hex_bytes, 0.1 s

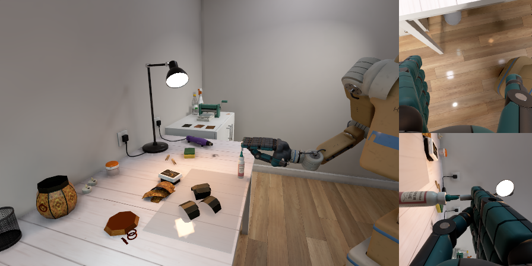R 228 341 879, -94 -11 33, 10 -99 -3, 0, tips 0 11 181, 43 22 197, 14 22 197, -14 22 197, -43 22 197. L 213 359 -12, -36 90 25, 51 -3 86, 156, tips 0 97 180, 43 -93 183, 14 -93 183, -14 -93 183, -43 -93 183. Camera 488, -1 29 96, 100 2 0

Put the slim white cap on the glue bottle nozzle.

8027D57FA800800800FFF800800800800800800800800800800800800800800800800800800800800800000800800800800800800800800800800800800800800800
